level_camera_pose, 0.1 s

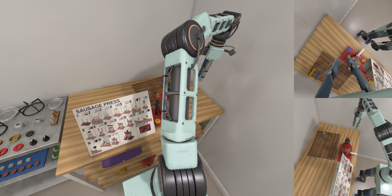R 328 379 579, -8 100 2, -23 0 -97, 32. Base. Camera 710, 0 70 71, 100 0 0
R582595395492600502477500403032 B500500500

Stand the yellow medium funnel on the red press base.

B500478499
